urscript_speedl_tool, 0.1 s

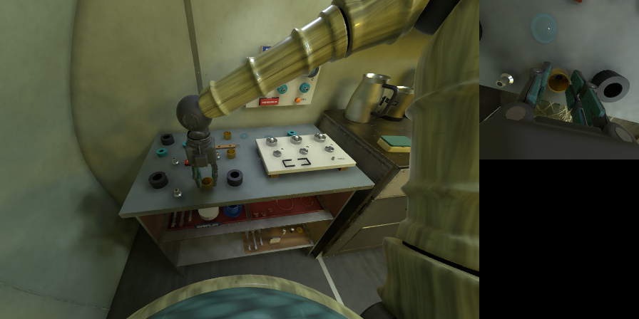R -112 398 373, -1 100 0, 99 1 14, 38. Base. Head -8 40. Camera 437, 0 64 76, 100 0 0

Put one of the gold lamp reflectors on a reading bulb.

speedl(in_tool([0.010, 0.011, -0.113, 0.00, 0.00, 0.00]), a=5)
rq_move(177)
set_base([0.000, 0.000, 0.00])
set_head([0.00, 0.00])
